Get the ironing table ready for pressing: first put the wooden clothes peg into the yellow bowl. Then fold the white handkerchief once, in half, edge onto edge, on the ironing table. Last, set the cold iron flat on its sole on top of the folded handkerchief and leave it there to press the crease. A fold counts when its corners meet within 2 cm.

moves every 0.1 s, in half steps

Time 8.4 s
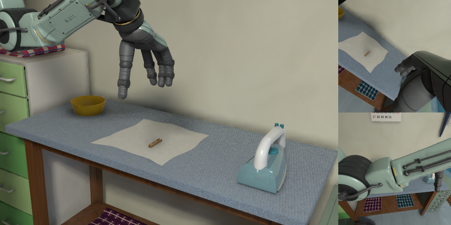C519 R485560471500600500552500586115t519487648i527625649m505626650r484626645e410532491

hold
Rm500498500
Ri497500500m500477498r500488501
Ri495500500m501448482r500451492
Ri493500499m502435455r502430465
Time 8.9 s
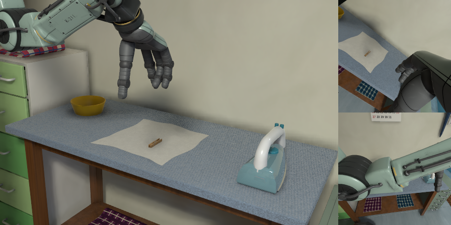C519 R485560471500600500552500586107t519487648i525625649m505600646r484608646e410532491

Rm502452449r503439438
Rm502479463r504471444
Rm501495485
Rm501498492
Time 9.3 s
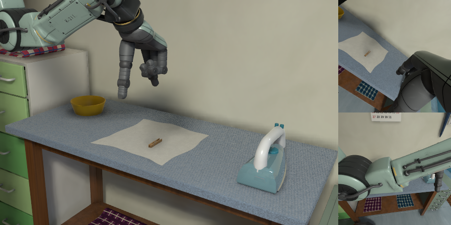C519 R485560471500600500552500586081t520487647i520621650m508553595r487548581e410532491

Ri500501500m500500494
R500504511500506500500t500503501i500497500m500500496r500500499
R498508529500514500500t500507501i500494500
R498516548500522500500t500510501i500491500
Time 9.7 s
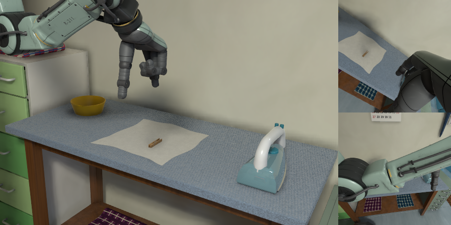C519 R485562474500600500558500581073t520492649i520616650m508552590r487548580e408535493

R500522565500530500500t500511500i500490500
R497526574500534500500t500510500i500490500
R498526576500536500500t500511500i500489498
R497526574500538500500t500510500i500489492
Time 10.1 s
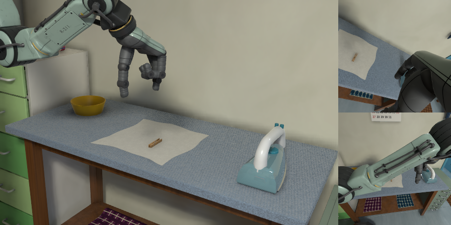C519 R485567490499600500577501563053t520505649i520602649m508552590r487548580e399545506

R498526576499538498500t500510496i501490487
R498526576499536498500t501511488i502491483
R498526576502536499500t501510484i502491488
R498526576502536499500t501508484i501491494
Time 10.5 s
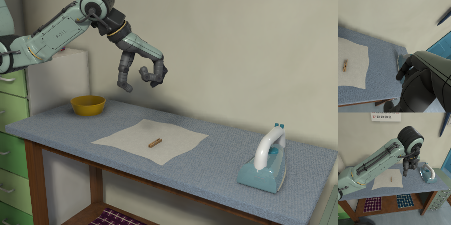C519 R484573507500600500592500539032t521519636i522588631m508552590r487548580e388553519

R498526576500536500500t501508490i501490498
R498526576500536500500t501509496i501495500
R498526576499538498500t501510499i501495500
R498526576499538498500
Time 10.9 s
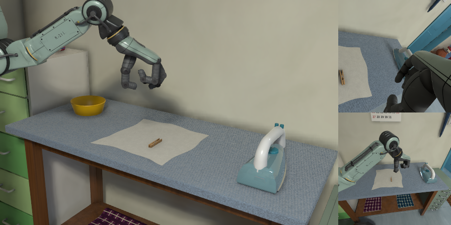C519 R483579524500600500599500511018t522530629i523580631m508552590r487548580e378557529

R499526578500536500500t500503500i500499500
R500526575502536499500t500499498i500495498m500500498r500500499
R498528576502536499500t500497500i499500500m500500499r499500500
R498526576500536500500t500501500m500500501
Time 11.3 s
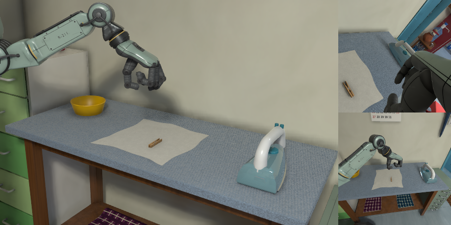C519 R483585541500600500599500483016t522530628i523578630m508552589r486548580e373559535

R498526576500538500500t500504499i500497499m500501500r500500499
R500526575500536500500t501510497i502491496m500500496r500500496
R499524574500534500500t500501500i500501500m500500501r501500500
R498520561500530500500m500500502
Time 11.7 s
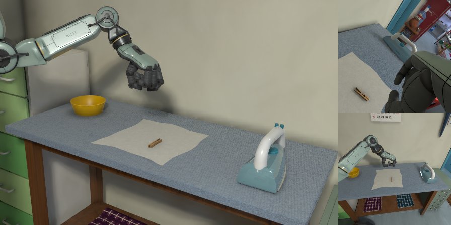C519 R482590555500600499592500460007t523537627i524573628m508552587r486548577e374558540

R501516545502522499500
R500510526502512499500r500500501
hold
R500498500500502500500
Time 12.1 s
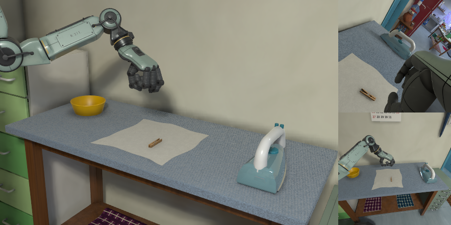C519 R482592562500600500587500450014t522534628i523579630m508553590r487548580e376558543

hold
hold
R500504500
R500514500e500514500
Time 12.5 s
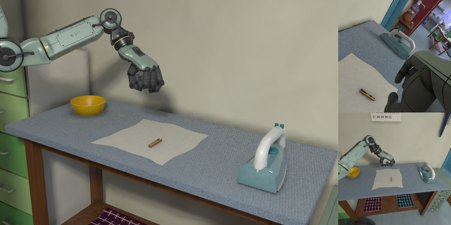C519 R482592562500600500586500449014t522534628i523579630m508553590r487548580e376558543

R500528500e500530500
R500540500e500540500
R500548500e497542499
R500550500e497542499
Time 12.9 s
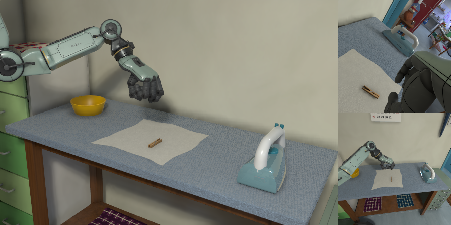C519 R482602562500600500586500449014t522534628i523579630m508553590r487548580e376565543

R500544500e499542498
R500542500e500542500
R500540500e500542500
R500540500e500542500
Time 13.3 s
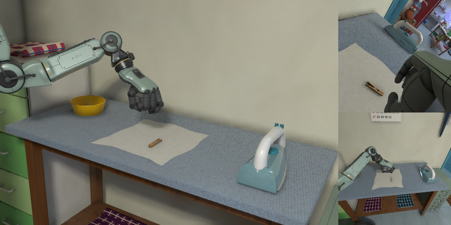C519 R482612562500600500586500449014t522534628i523579630m508553590r487548580e376575543

R500542500e500542500
R500540500e500542500
R498540501e500542500
R500540500e500542500
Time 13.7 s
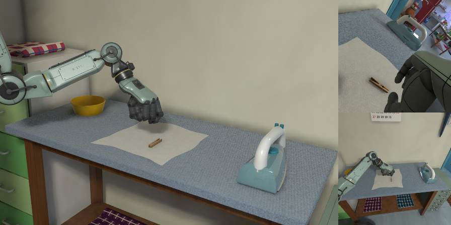C519 R482621562500600500586500449014t522534628i523579630m508553590r487548580e376584543

R500540500e500542500
R500532500e503542501
R500520500e503532501
hold
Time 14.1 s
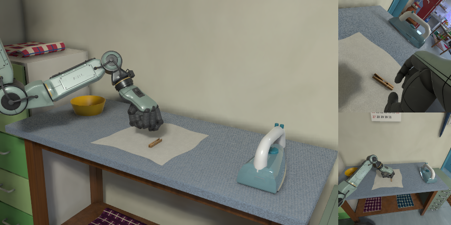C519 R482627562500600500586500450014t522534628i523579630m508553590r487548580e376593543

hold
hold
hold
R503504501
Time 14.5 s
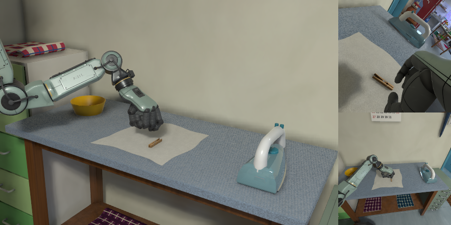C519 R482627562500600500586500450014t522534628i523579630m508553590r487548580e376593543

R516516498
R533530496
R539536495
R535536497500502500500
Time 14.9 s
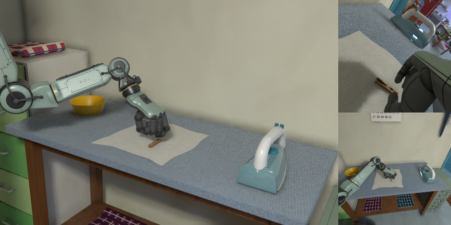C519 R489633561500600500586500449014t522533628i523579630m508553590r487548580e380592544

R521532498
R508528499
R504524499
R500522500
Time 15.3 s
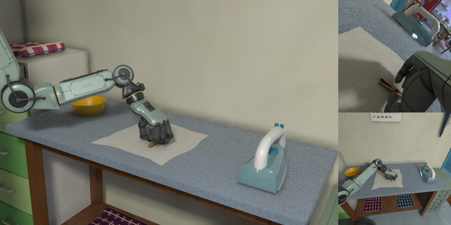C519 R491639561500600500586500449014t522533628i523579630m508553590r487548580e382591544

R500514500
hold
hold
Rt500501500i500499500
Rt500505500i500496500
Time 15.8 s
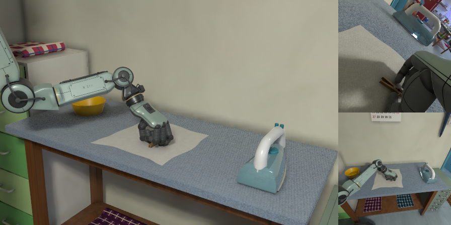C519 R491640561500600500586500449013t522534628i523579630m508553590r487548580e382591544

hold
Ri500496501
Ri500496501
Rt500501500i501496500
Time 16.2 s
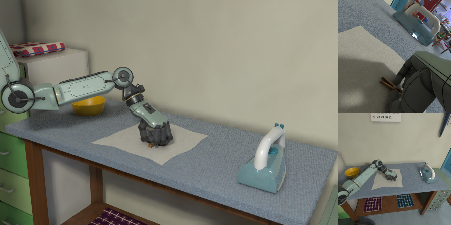C519 R491640561500600500586500449007t522538629i524575630m508553590r487548580e382591544

Rt500501500i501495500
Rt500502500i501495500
Rt500503500i500495500
Rt500504500i500495500
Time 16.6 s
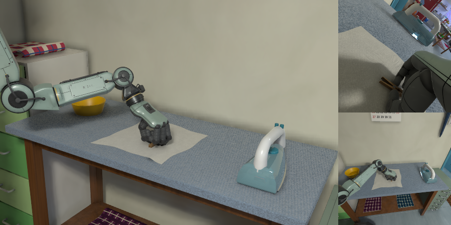C519 R491640561500600500586500449003t522540629i525569631m508553590r487548580e382591544

Rt500501499i500499499m500500499
Rt501503498i501496498m500500497r500500498
Rt501504498m500499496r500500496
R500492500m500500496
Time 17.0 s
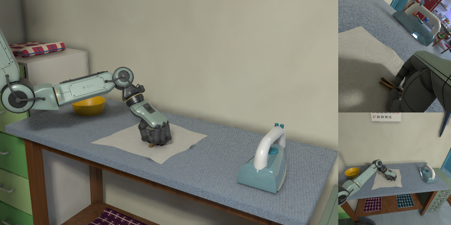C519 R491640561500600500586500449001t522541628i525568630m508553587r487548578e382591544

R500484500t500504499m500500496r500500496
R500480500m500500496r500500497
R497478503m500500496r500500497
R491468510m500500496r500500497
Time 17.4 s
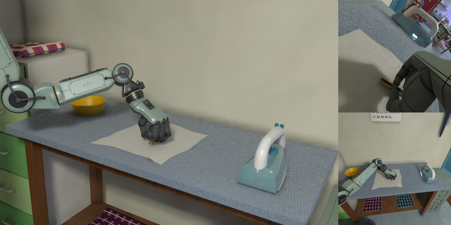C519 R491637561500600500586500449000t522541629i525568630m508553583r487548574e382591544

R483456517
R475438529500498500500m500501497r500501498
R466424539500496500500
R455428550501488502500
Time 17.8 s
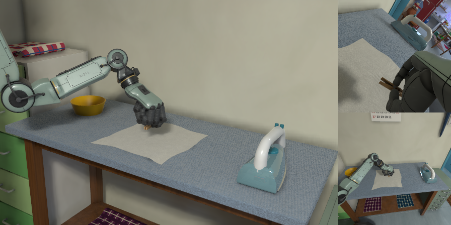C519 R486623567501600500586499450001t522541629i525568631m508554578r487549571e381591546

R448442559501478502500r499501498
R446466560501470502500
R446486560499466503500
R448496559500464500500
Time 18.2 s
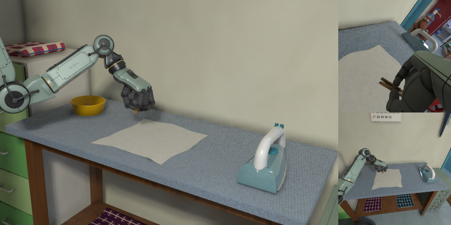C519 R474615580500600500595499468001t522541629i525568631m508554578r486550569e375593546

R449500557501462502500
R450502554501462502500
R451502556501464502500
R451502556501464502500
